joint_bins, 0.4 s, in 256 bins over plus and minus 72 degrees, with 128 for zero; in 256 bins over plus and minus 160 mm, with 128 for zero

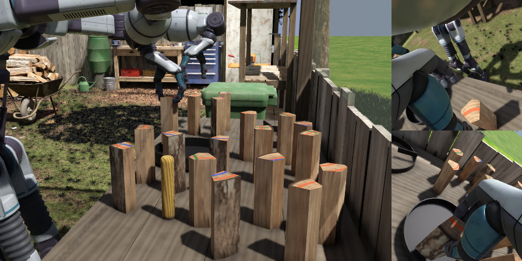R joints 107 2 -105 112 67 -100 135, 500 186 1081, -1 -1 -100, 90 -43 -1, 44, tips 22 25 153, 30 89 154, 6 89 154. L joints 87 62 -76 76 114 -114 -122, 598 502 1116, 1 0 -100, 79 61 0, 91, tips 22 -2 153, 30 -113 154, 6 -114 154. Torso joints 559. Base. Camera 563 -1285 1344, 2 97 -26, 100 -2 -1

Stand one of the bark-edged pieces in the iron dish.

128 128 128 128 127 128 128 61 128 128 128 128 128 128 128 128 128 128 128 128 128 128 128 128 195 128 128 128 128 128 128 128 128 128 128 128 128 128
